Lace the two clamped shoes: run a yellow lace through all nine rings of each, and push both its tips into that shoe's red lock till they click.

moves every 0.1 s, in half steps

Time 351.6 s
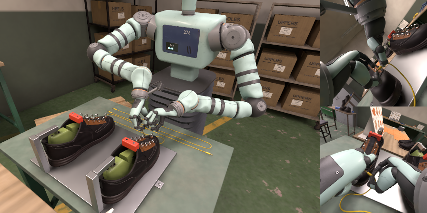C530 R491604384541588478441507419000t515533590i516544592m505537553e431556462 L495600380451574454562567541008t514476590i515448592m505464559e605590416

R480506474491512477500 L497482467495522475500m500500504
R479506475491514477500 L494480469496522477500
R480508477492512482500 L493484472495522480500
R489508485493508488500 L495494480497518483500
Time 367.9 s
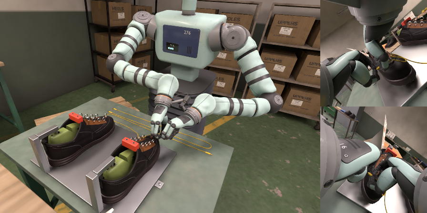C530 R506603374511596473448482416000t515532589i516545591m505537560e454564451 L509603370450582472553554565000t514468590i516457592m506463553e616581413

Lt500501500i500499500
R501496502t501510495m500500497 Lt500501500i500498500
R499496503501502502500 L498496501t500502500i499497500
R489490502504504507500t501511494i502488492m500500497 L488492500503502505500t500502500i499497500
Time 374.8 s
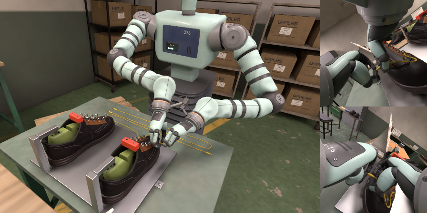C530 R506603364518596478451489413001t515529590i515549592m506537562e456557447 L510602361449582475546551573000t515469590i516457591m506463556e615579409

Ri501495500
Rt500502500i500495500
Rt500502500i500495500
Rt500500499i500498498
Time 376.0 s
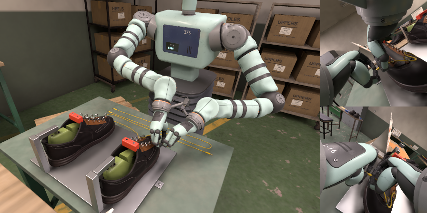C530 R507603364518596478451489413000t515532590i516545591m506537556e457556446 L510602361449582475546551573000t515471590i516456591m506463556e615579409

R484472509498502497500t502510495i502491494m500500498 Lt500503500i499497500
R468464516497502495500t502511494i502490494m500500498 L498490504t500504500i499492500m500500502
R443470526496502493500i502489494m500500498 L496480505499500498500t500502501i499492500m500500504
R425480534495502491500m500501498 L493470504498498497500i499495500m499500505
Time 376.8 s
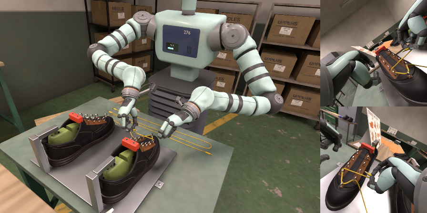C530 R479599375528591470447489416000t515532590i516544592m506538553e431557462 L506594362454584472546550573006t514474591i515447591m505464562e611578405

R427532533495500491500 L461490516496498493500
R440532528495502491500 L458494515496498493500
R458524520 L458496515495496496500
R489512504499500498500 L462500515495496496500e454514497
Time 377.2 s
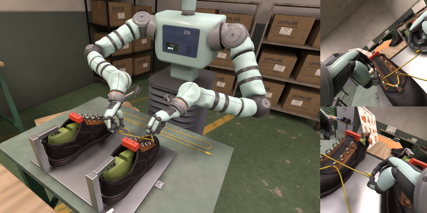C530 R467605380533589468446489416000t515532590i516544592m506538553e423560474 L496594365458585468547550573006t514474591i515447591m505464562e600582405

R524500486e516500479 L469506514497498495500
R549494474e532500460 L478512510498498497500
R562490467e544504452 L489512509498498497500
R556490470e542506457 L495510507
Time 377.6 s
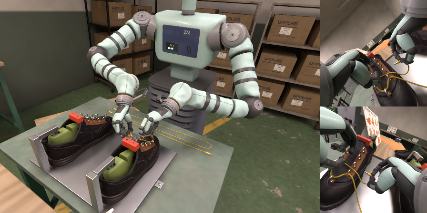C530 R476605375533589468446489416000t515532590i516544592m506538553e429561467 L492596367461586466547550572006t514474591i515447591m505464562e594584405

R538490478e531502470
R521492488e518500483
hold
hold
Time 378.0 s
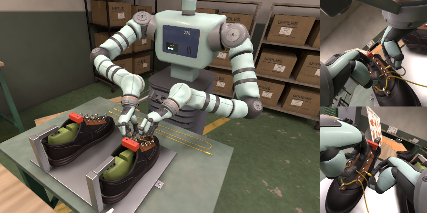C530 R482604371533589468446489416000t515532590i516544592m506538553e433561463 L492597367462586466547550572006t514474591i515447591m505464562e594585405

R501494502
hold
hold
R499498503
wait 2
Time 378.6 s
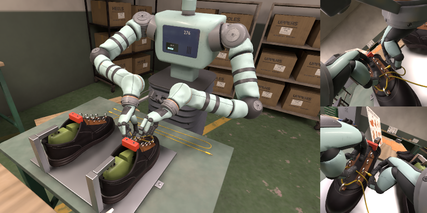C530 R482604371533589468446489416000t515532590i516544592m506538553e433561463 L492597367461586466547550572006t514474591i515447591m505464562e594585405

R503498501498504497500 L498502501
R505498497498506492500 L495506499
R509496495 L493508500
R513494495 L493508500
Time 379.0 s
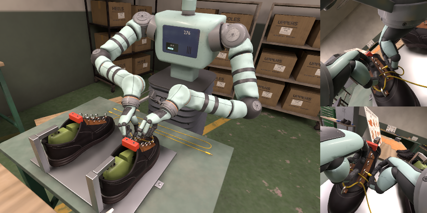C530 R483604370535587466444490418000t515532590i516544592m506538553e434562462 L491599367462586466547550572006t514474591i515447591m505464562e593585405

R518492494 L496506500
R518490494 L497504499
R510492497498500501500 L497504499
R503496501 L498502501t500498500i500502500
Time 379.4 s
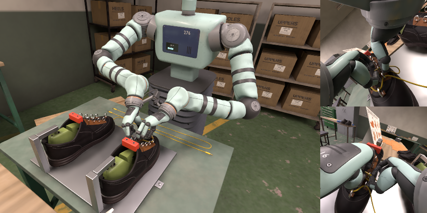C530 R486603368535587466444490418000t515532590i516544592m506538553e436562461 L490600366462586466547550572006t514474591i515447591m505464562e592586406

L498500501t500496500i500505500
Lt500496500
Lt500497500i500505500
Lt500497500i500505500
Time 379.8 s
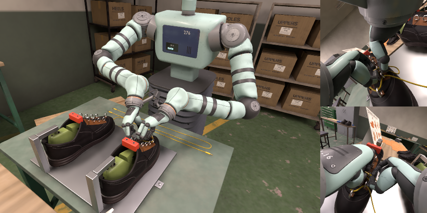C530 R486603368535587465444490418000t515532590i516544592m506538553e436562461 L490601366461586466547550572000t515470591i515452592m505464562e592586406

Lt500497500i501505500
L499498503t500496500i501505500
Lt500500499i500501499
Lt501497498i501504498m500500499
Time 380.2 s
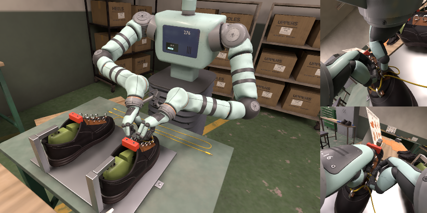C530 R486603368535587465444490418000t515532590i516544592m506538553e436562461 L490601366461586466547550572000t514468591i516456592m505464562e592586406

Lt501494496i501506496m500500497
Lt501492496i501508496
Rt501509496i501492495 Lt501495497i501505497m500500497
R501496502t500503498i500497498 L501496502t501494497i501506497m500500497
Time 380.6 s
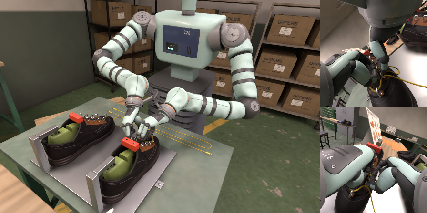C530 R486603368535587465444490418000t515532590i516544592m506538553e436562461 L490601366461586466547550572000t514468590i516457591m505464560e592586406

Rt500499500i499500500 L503496501t501493497
Ri500501500 Li501507496m500500497
Rt500498500i500502500
R501498502t500498500i500503500
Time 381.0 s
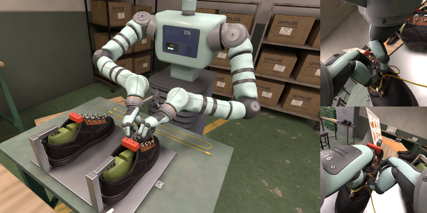C530 R486602368535587465444490418000t515530590i516546592m506538553e437562461 L490601366461586466547550572000t515468591i516457592m505463556e592586406

R499496503t500495500i499507499m500500501 L501496502499500498500t501492496m500500498
R495484507497500499500t500495500i499508500m500499505 L506492499498498492500
R493474511493500500500t500497500i499505500m500498506 L514488496495494487500
R498472508488500500500t500501500i499501500m500499506 L518484494490496487500t501495497i501505497m500499499
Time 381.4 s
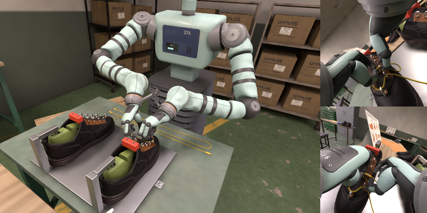C530 R486600369535586463444488418007t515525590i515553591m506536557e435562462 L492600365467587464549549572000t515467591i516457592m505463554e591585405

R507474505481500499500t500501500m500500505 L518484494486500492500t501497498i501503498
R518482499476500498500i500499500e505518509 L521484492481506499500m500499500
R523486496473500497500e513522506 L521486492478510506500i501504498m500500501
R525490495474502499500 L521488492477512509500t500495498i500504497
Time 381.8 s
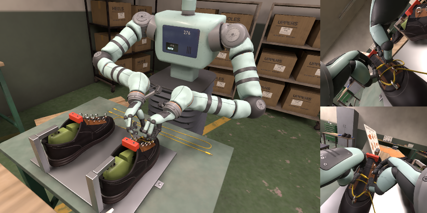C530 R489596368536579450444475421006t515526590i515553591m506536562e436566464 L496597362467582453552557563000t515468590i517457592m505462554e597583405

R521494497478502499500 L519488493480512509500t500496498i500503498
R512498500488500500500 L510492497487506505500m500500501
L503496501495502503500
hold
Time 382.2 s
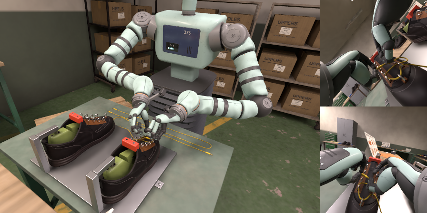C530 R492595367535573442443467424006t515526590i515552591m506536562e438570465 L498596361460575447552566554000t515468590i516456592m505463555e602582405

R499496503
L499496503
hold
hold
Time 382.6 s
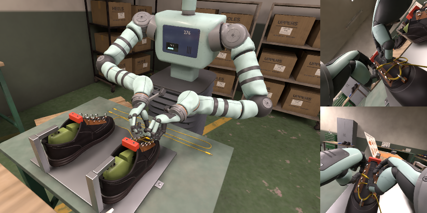C530 R492595367536573442443468424006t515526590i515552591m506536562e438570465 L498596361460575447552566554000t515468590i516456592m505463555e602582405

hold
hold
hold
hold
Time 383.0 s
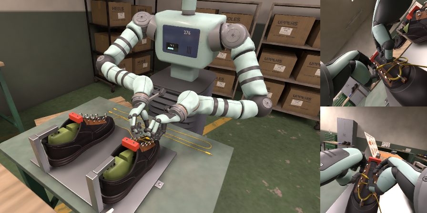C530 R492595367536573442443468424006t515526590i515552591m506536562e438570465 L498596361460575447552566554000t515468590i516456592m505463555e602582405

hold
R509500492511504507500
R518506483522506515500
R519508484519504512500
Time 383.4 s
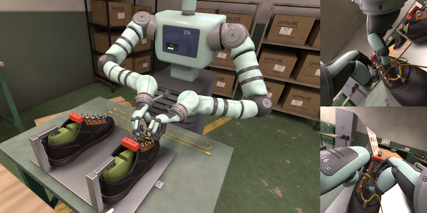C530 R494597365529581449443472423006t515526590i515552591m506536562e442568461 L498596361460575447552566554000t515468590i516456592m505463555e602582405

R513508490510502506500
R505504497
R499498503501500502500t500501500i500497500
R499496503t500504500i500495500
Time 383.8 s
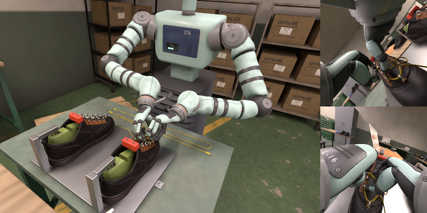C530 R495598364527583451443473422005t515527590i515551592m506536562e445567458 L498596361460575447552566554000t515468590i516456592m505463555e602582405

R501496502
Ri501495500
R501496502t500503500i501495500
Rt500503500i501495500
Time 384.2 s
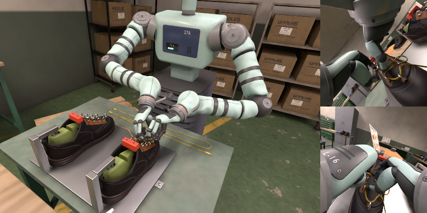C530 R495598364527583451443473422000t515531590i516545592m506536562e445567458 L498596361460575447552566554000t514468590i516456592m505463555e602582405

Rt500503500i499500500
Rt500501499i500498498
Rt501506496i501493495m500500499
Rt502510494i503489493m500500497
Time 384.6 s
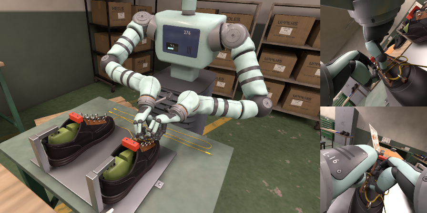C530 R495598364527583451443473422000t515531590i516545592m506536561e445567458 L498596361460575447552566554000t514468590i516456592m505463555e602582405

Rt501506497i501493496m500500499
Rt500501500i500499500m500500501
Rt500499500i500501500
Rt500498500i500502500
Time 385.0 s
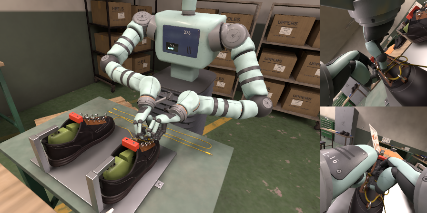C530 R495598364527583451443473422000t515531591i516546592m506536561e445567458 L498596361460575447552566554000t514468590i516456592m505463555e602582405

Rt500497500i500503500
Rt500495500i499506500
Rt500497500m500500501
hold
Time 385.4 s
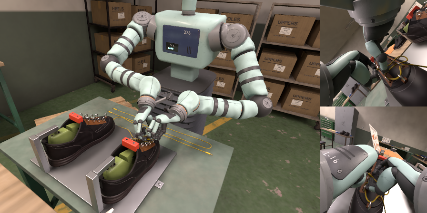C530 R495598364527583451443473422005t514526591i515551592m506536562e445567458 L498596361460575447552566554000t514468590i516456592m505463555e602582405

hold
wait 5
R497492506
R492482514e486492504
R488478519e479490508
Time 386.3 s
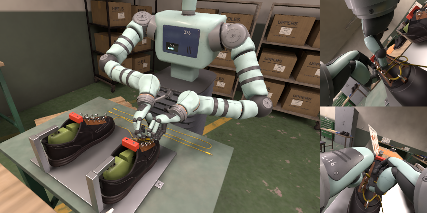C530 R494596365527583451443473422005t514526591i515552592m506537562e444567459 L498596361460575447552566554000t514468590i516456592m505463555e602582405

R480482521e477494511
R483488519e481498511
R490494510
R498496504 Lt501497499i501505497
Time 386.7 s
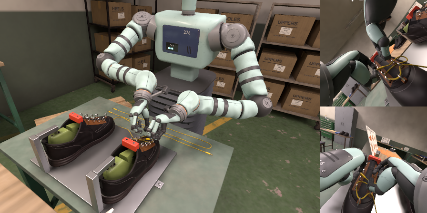C530 R491594368527583451443473422005t514526591i515552592m506537562e440566461 L498596361460575447552566554000t514468590i516456592m505463555e602582405

hold
hold
hold
hold
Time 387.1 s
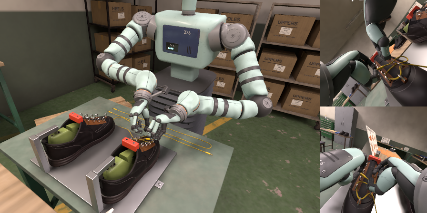C530 R491594368527583451443473422005t514526591i515552592m506537562e440566461 L498596361460575447552566554000t515468591i516457592m505463555e602582405

R501498502
R506504494
R512510488
R515512486
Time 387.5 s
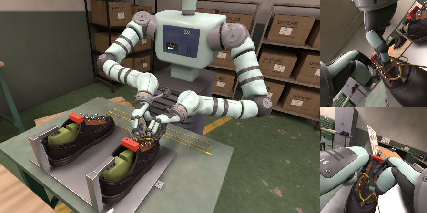C530 R492596366527583451443473422005t514526591i515552592m506537562e442566460 L498596361460575447552566554000t515468591i516457592m505463555e602582405

R514512487
R510510490
R506506494
R502502499
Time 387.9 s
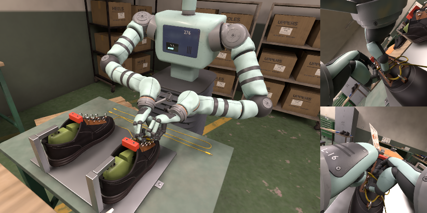C530 R495599363527583451443473422005t514526591i515552592m506537562e445567458 L498596361460575447552566554000t515468591i516457592m505463555e602582405

Rt500504500i500497500m499500500
Rt500506500i501495500
R501496502i501495500
Rt500504500i501494500
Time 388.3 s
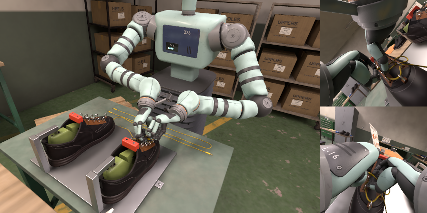C530 R495599363527583451443473422000t514531591i516548592m505536562e445567458 L498596361460575447552566554000t515468591i516457592m505463555e602582405

Rt500498500i500495499
Rt501502498i501496497m500500499
Rt501507495i501493494m500500497
Rt502512493i502490493
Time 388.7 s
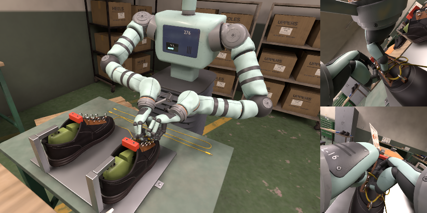C530 R495599363527583451443473422000t515531590i516545591m505536560e445567458 L498596361460575447552566554000t515468591i516457592m505463555e602582405

Ri502489494m500500497
Rm500500497
hold
Rt502511495i502489493m500500497
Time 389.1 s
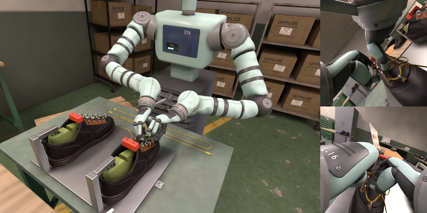C530 R495599363527583451443473422000t515532589i516545591m505537557e445567458 L498596361460575447552566554000t515468591i516457592m505463555e602582405

hold
Li500503498
R501496502m500500498 Lt500498499i500501499
L500496500t500501500i501500500
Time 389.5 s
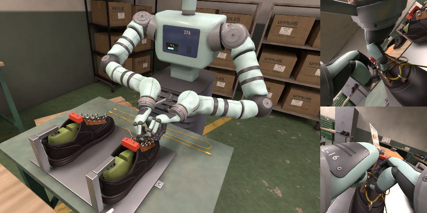C530 R495599363527583451443473422000t515532590i516545591m505537554e445567458 L498596361460575447552566554000t515468591i516456592m505463555e602582405

R501494502 Li500499500
Rt501511494m500501499 L501496502t500502500i500498500
R497494506502502508500 L499496505502502508500t500503500i499497500
R492492509507504519500 L493496508507504519500t500505500i499496500
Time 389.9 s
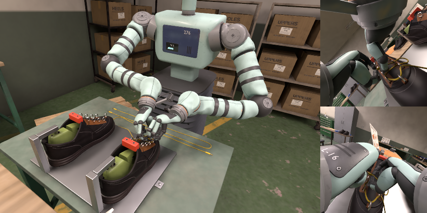C530 R495599364523585452444472422000t514532589i516545591m505537553e446567457 L498596361456574449550567555000t515471591i516454592m505463555e603582406

R490490510509506527500e510486485 L497494506514508524500t500506500i499493500m500501503e512500505
R489490513510508529500e512486484 L505492504519512524500t500503500m500500502
R489490513510508529500 L508492502520516523500t500500499m500502504
R490492510510506529500 L510494501518516522500t500499500m500500505
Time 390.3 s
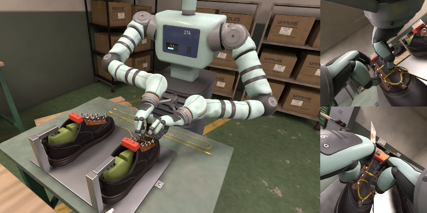C530 R491597366501591458447465423000t514532589i516545591m505538553e448565455 L498595362439571464543567560005t515474590i515448592m505464559e607581407

R492498509510506529500 L512502497518516522500t500499500
R497504506512506528500 L516510495519516524500
R499508503509506523500 L513516495517516518500
R503510501505504516500 L509518495513516511500
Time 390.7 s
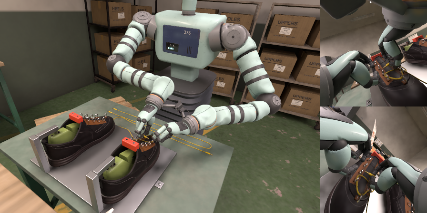C530 R490599367482592465450461422000t514532589i516545591m505538553e454565452 L501598361426564482541565564005t515474591i515448592m505463562e612581409

R503508501502502508500 L503512498507510505500
hold
hold
hold
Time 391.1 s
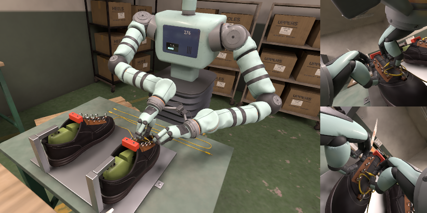C530 R490600367480592466451461422000t514532589i516545591m505538553e456565452 L501599361424564485542564564005t515474591i515448592m505463562e613581409

hold
R503498501494504506500 L495500503499500503500
R504500500490508510500e521500492 L490504503499502505500
R510502497492506507500 L490504503498502508500
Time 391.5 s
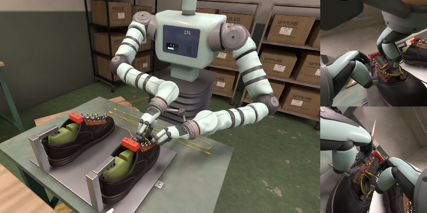C530 R491600366475589463450455426000t514532589i516545591m505538553e458565451 L500600361422561486540566563005t515474591i515448592m505463562e611583410

R512500493 L489504502497500506500
R512500493 L489502502498500504500
R510500494 L490502503
R506500499 L492502502
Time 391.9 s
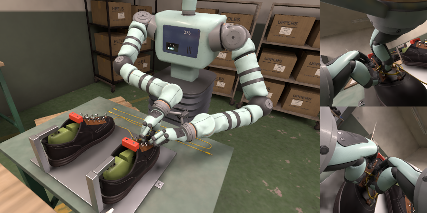C530 R494601364474589462450454426000t514532589i516545591m505538553e462565449 L498601361421559485539568563005t515474591i515448592m505463562e608586413

L494500501t500498500i500503500
L497498502t500495500i500505500
R499496503 Li500505500
L499498503i501505500
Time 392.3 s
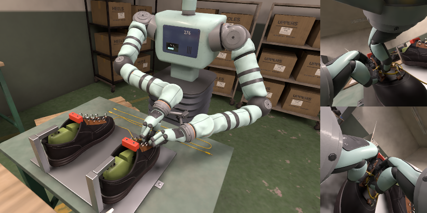C530 R494601364474589462450454426000t514532589i516545591m505538553e462565449 L497602361421559485539568563000t515470591i515452592m505463562e607587413

Lt500502500i501505500
Lt500501499i500501499
Lt500498498i500502498
Lt501495497i501504497m500500497
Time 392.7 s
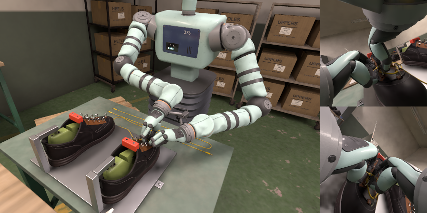C530 R494601364474589462450455426000t514532589i516545591m505538553e462565449 L497602361421559485539568563000t515470590i516455591m505463562e607587413

Lt501492497i501506497
hold
L499496503m500500497
Li501506497
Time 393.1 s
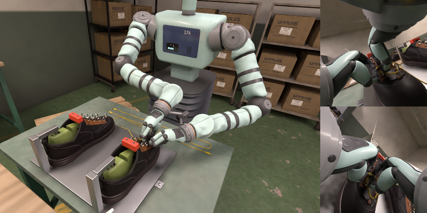C530 R494601364474589462450454426000t514532589i516545591m505538553e462565449 L497602361421559485539568563000t515468589i516456591m505463558e607587413

R501496502t502507496i502493495m500500502 Lm500500497
Rt501500500i500501499m500498504 L501496502
R501498502t500495501i498507500m500500506 Lm500500498
Rt500494501i497508500m500500505
